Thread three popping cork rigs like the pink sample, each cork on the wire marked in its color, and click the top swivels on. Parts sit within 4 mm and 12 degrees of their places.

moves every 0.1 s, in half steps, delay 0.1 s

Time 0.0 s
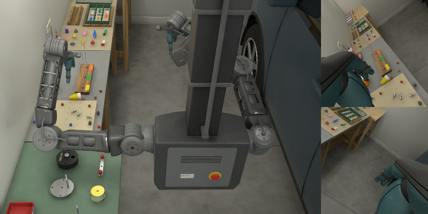C540 R524753668500600501497499600096t515488623i521606624m504606625r487607622e595735592 L412749597501600499504499400096t515512623i521394624m504394625r487393622e404767515

hold
Rm500498500
Ri498500500m500481499r500489501
Ri496500500m500456485r500458494
Ri495500500m502445462r502437467
Rm502460457r503450448
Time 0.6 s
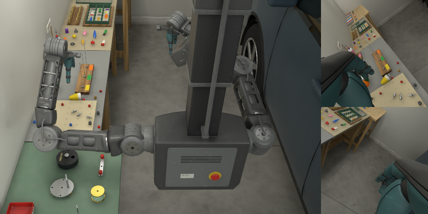C540 R524753668500600501497499600085t515488623i518605624m504571617r487576620e595735592 L412749597501600499504499400096t515512623i521394624m504394625r487393622e404767515

Ri498500500m502483470r502479458
Rr501497480
Rm500499494r500499493
Rm500500495r500500495
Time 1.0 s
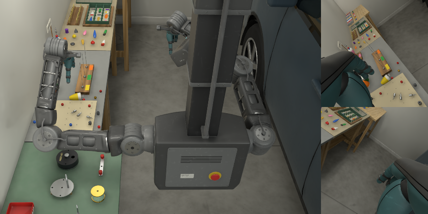C540 R524753668500600501497499600072t515488623i515605624m506543579r490540571e595735592 L412749597501600499504499400096t515512623i521394624m504394625r487393622e404767515

R500496500 L500496500
R500488500e500488500 L500488500e500488500
R500474500e500474500 L500474500e500474500
R500460500e500462500 L500460500e500462500
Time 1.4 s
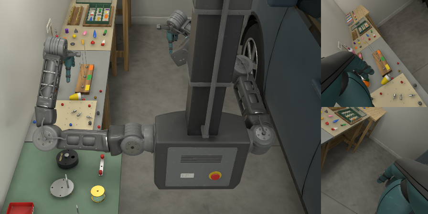C540 R524752668500600501497499600072t515488623i515606624m506543574r490540566e595734592 L412747597501600499504499400096t515512623i521394624m504394625r487393622e404766515

R500452500e498456498 L500452500e500452502
R500448500e495452497 L500448500e500450502
R500456500e498456498 L500456500e500456500
R500460500e500460500 L500460500e500460500
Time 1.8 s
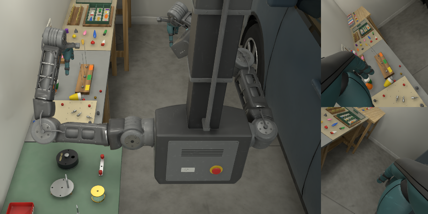C540 R524741668500600501497499600072t515488623i515606624m506543574r490540566e595725592 L412737597501600499504499400096t515512623i521394624m504394625r487393622e404757515

R500460500e500460500 L500460500e500460500
R500460500e500460500 L500460500e500460500
R498464500e500462502 L500464500e500462500
R500460500e500458500 L500460500e500458500
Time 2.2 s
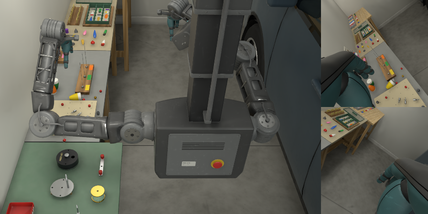C540 R524733668500600501497499600072t515488623i515606624m506543574r490540566e595717592 L412729597501600499504499400096t515512623i521394624m504394625r487393622e404748515

R500458500e500458500 L500458500e500458500
R500458500e500460500 L500460500e500460500
R500462500e500462502 L500460500e500462500
R500462500e500460500 L500460500e500460500
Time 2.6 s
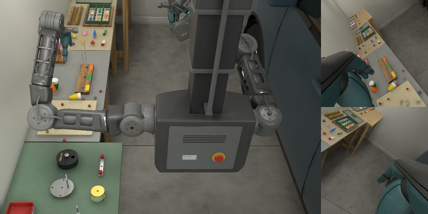C540 R524725668500600501497499600072t515488623i515606624m506543574r490540566e595708592 L412720597501600499504499400096t515512623i521394624m504394625r487393622e404740515

R500462500e500460500 L500460500e500460500
R500460500e500460500 L500462500e500460500
R500462500e500462502 L500462500e500462500
R500470500e505464503 L500470500e500470498
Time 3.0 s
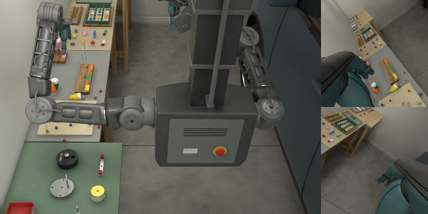C540 R524716668500600501497499600072t515488623i515606624m506543574r490540566e595700592 L412712597501600499504499400096t515512623i521394624m504394625r487393622e404732515

R500484500e505476503 L500484500e500482498
hold
L500500500
hold
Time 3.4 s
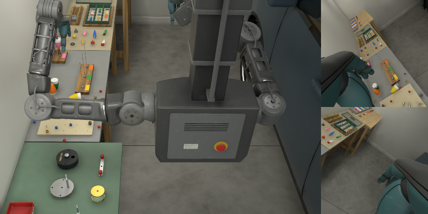C540 R524714668500600501497499600072t515488623i515606624m506543574r490540566e595695593 L412709597501600499504499400096t515512623i521394624m504394625r487393622e404728514

hold
hold
hold
R496502499499500504500
R489508498496500511500
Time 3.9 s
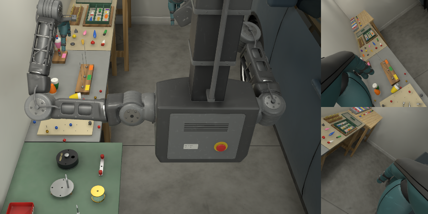C540 R524713668500600501497499600072t515488623i515606624m506543574r490540566e595695592 L412709597501600499504499400096t515512623i521394624m504394625r487393622e404727515

R481514495491500520500
R472518491487502527500
R465520486482502536500e516520511
R458520483478504545500e523524512
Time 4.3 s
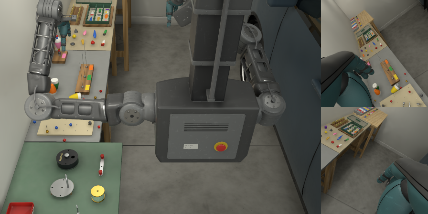C540 R518717666484598493497506600072t515488623i515606624m506543574r490540566e597698594 L412709597501600499504499400096t515512623i521394624m504394625r487393622e404727515

R456516480473506552500e529530513
R453508476466508559500e533538512
R454498472459512567500e535544516
R458486473452516572500e537550515
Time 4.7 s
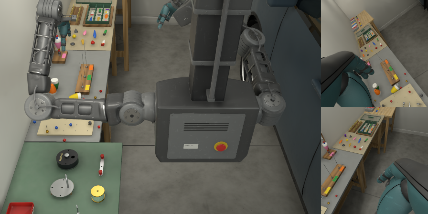C540 R508718661448582475495526596072t515488623i515606624m506543574r490540566e602704596 L412709597501600499504499400096t515512623i521394624m504394625r487393622e404727514

R465470476445518575500e541554511
R478454480435520579500e544560508
R496438489426522583500e548564505
R521428502418524586500e555570502
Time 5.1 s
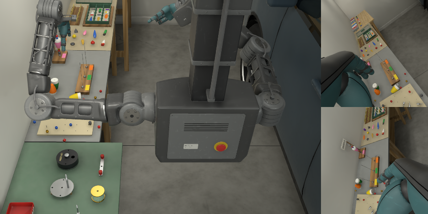C540 R500709655412527461484559579072t515488623i515606624m506543574r490540566e610715599 L412709597501600499504499400096t515512623i521394624m504394625r487393622e404727515

R546420516411524588500e557574498
R573420531400520588500e557574491
R600426546394516589500e556578485
R627438562389514592500e559580479
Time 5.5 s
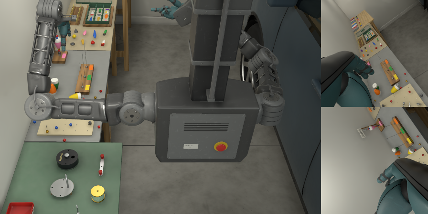C540 R511690660415450485448578535072t515488623i515606624m506543574r490540566e622729599 L412709597501600499504499400096t515512623i521394624m504394625r487393622e404727514

R650458572385510593500e562582470
R669482576383504593500e562578464
R681508576383498595500e559576458
R688532571386494596500e560572450
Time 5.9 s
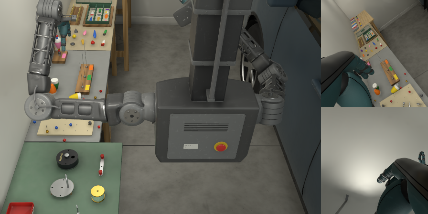C540 R545681678461422549408537486072t515488623i515606624m506543574r490540566e635745593 L412709597501600499504499400096t515512623i521394624m504394625r487393622e404727515

R684558561388492600500e561566444
R677578546393490601500e560560440
R668598530395488603500
R663612512399490602500e560550428
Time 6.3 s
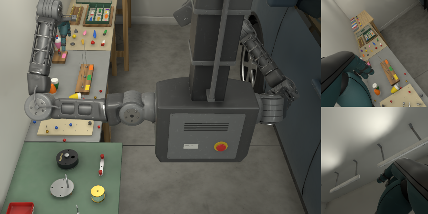C540 R584696691498471596413453483072t515488623i515606624m506543574r490540566e648758582 L412709597501600499504499400096t515512623i521394624m504394625r487393622e404727514

R662626498404498599500e561540422
R665632488411512592500e558532418
R664636476417524580500e554524417
R662630462428532570500e550516419
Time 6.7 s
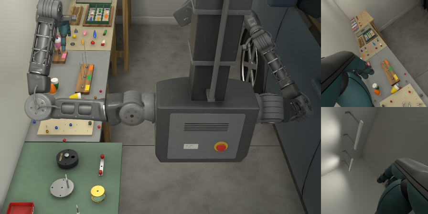C540 R618725691497537593464413533072t515488623i515606624m506543574r490540566e661766566 L412709597501600499504499400096t515512623i521394624m504394625r487393622e404727515

R653618447435538565500e549506422
R639604436442542560500e545496426
R623588426447544553500e540488432
R607574421454546547500e537482438
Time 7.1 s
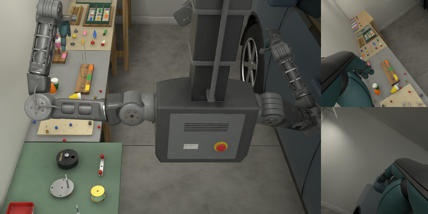C540 R648750679492573568516433573072t515488623i515606624m506543574r490540566e672768549 L412709597501600499504499400096t515512623i521394624m504394625r487393622e404727515

R593560420459546542500e534478443
R581550420462546538500e529474450
R569538422467544533500e526470456
R558530426473544527500e524470463
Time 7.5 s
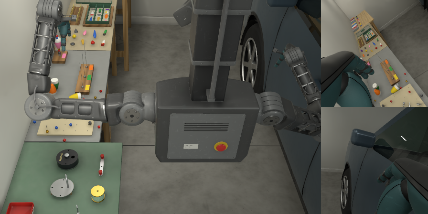C540 R667763661487586548556466576072t515488623i515606624m506543574r490540566e679763537 L412709597501600500504499400096t515512623i521394624m504394625r487393622e404727515

R546522432476540523500e521470470
R537514438479536518500e518468476
R531510446480534514500e515470483
R523508451484530511500e512476486
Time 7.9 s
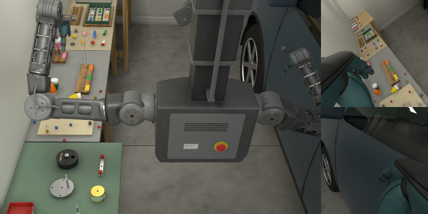C540 R676767647485591538579488560072t515488623i515606624m506543574r490540566e684757530 L412709597501600499504499400096t515512623i521394624m504394625r487393622e404727515

R517504458487524508500e512474486
R514502465489520506500e510478488
R511500473491516504500e507482495
R507500482494512503500e504488497
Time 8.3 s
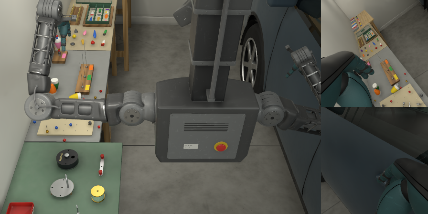C540 R680768638485593532589498546072t515488623i515606624m506543574r490540566e686753526 L412709597501600499504499400096t515512623i521394624m504394625r487393622e404727515

R502500489
R501500496498502500500
hold
hold
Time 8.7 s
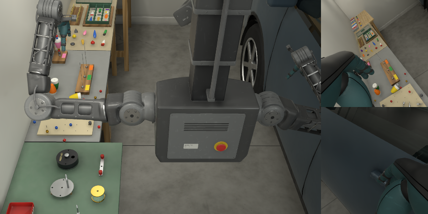C540 R680768636486594531591500542072t515488623i515606624m506543574r490540566e686752526 L412709597501600499504499400096t515512623i521394624m504394625r487393622e404727514

hold
hold
B501500502
B502500508
B504500515
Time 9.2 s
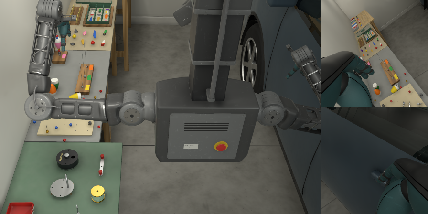C540 R680768637485594531590500543072t515488623i515606624m506543574r490540566e686751526 L412709597501600499504499400096t515512623i521394624m504394625r487393622e404727514

B506500521
B509500527
B511499534
B513499541
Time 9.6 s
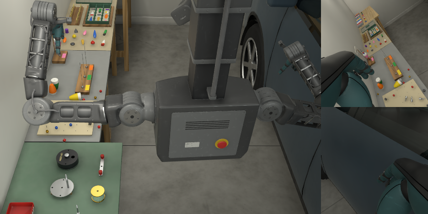C540 R671768648483594530587500549072t515488623i515606624m506543574r490540566e685751536 L406709590501600499511499401096t515512623i521394624m504394625r487393622e404727509

B515499547
B517498552
B519497557
B521496562
